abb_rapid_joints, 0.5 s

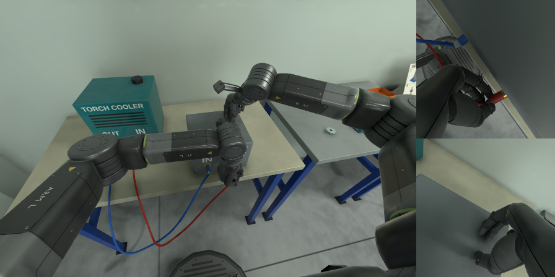R joints 89 45 -86 101 -117 70 -117, 537 -169 165, -4 12 -99, 100 -2 -4, 25, tips 15 27 124, 24 69 126, 6 65 125, -10 40 66, -21 39 60. L joints 75 -2 -89 91 -109 83 6, 364 -175 57, 9 -71 -70, 2 -70 72, 0, tips 18 -43 123, 24 -59 125, 6 -47 123, -9 -41 62, -21 -40 55. Torso joints 331. Base. Head -9 46. Camera 72 -14 563, 68 -10 -72, -15 -99 0
T_ROB_R: MoveAbsJ [89.4,45.4,-86.4,101.2,-117.5,69.5,-116.6], vmax, fine, tool0;
T_ROB_R: g_MoveTo 25.0;
T_ROB_R: Set_thumb [14.9,27.2,124.4];
T_ROB_R: Set_index [24.0,68.9,126.2];
T_ROB_R: Set_middle [6.4,65.4,124.5];
T_ROB_R: Set_ring [-9.6,40.2,65.8];
T_ROB_R: Set_little [-21.0,38.8,60.0];
T_ROB_L: MoveAbsJ [75.2,-1.5,-89.0,90.7,-109.1,82.9,6.3], vmax, fine, tool0;
T_ROB_L: g_MoveTo 0.0;
T_ROB_L: Set_thumb [18.1,-42.9,123.2];
T_ROB_L: Set_index [24.3,-58.8,124.9];
T_ROB_L: Set_middle [5.7,-47.4,122.5];
T_ROB_L: Set_ring [-9.4,-40.7,61.8];
T_ROB_L: Set_little [-21.0,-39.9,55.4];
Set_torso [331.0];
Set_base [0.0,0.0,0.0];
Set_head [-8.7,45.7];

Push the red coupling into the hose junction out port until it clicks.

T_ROB_R: MoveAbsJ [87.9,44.6,-87.2,99.2,-116.5,68.7,-117.6], vmax, fine, tool0;
T_ROB_R: g_MoveTo 35.6;
T_ROB_R: Set_thumb [15.1,27.6,124.4];
T_ROB_R: Set_index [23.7,70.9,126.3];
T_ROB_R: Set_middle [7.3,82.7,131.0];
T_ROB_R: Set_ring [-9.7,40.2,65.2];
T_ROB_R: Set_little [-20.7,38.7,59.9];
T_ROB_L: MoveAbsJ [75.7,-1.4,-88.5,87.2,-108.9,82.3,3.0], vmax, fine, tool0;
T_ROB_L: Set_thumb [22.8,-85.9,93.2];
T_ROB_L: Set_index [19.5,-35.0,113.9];
T_ROB_L: Set_middle [3.6,-30.7,111.1];
T_ROB_L: Set_ring [-10.2,-41.4,58.2];
T_ROB_L: Set_little [-21.2,-41.0,52.6];
Set_base [-0.2,0.0,0.0];
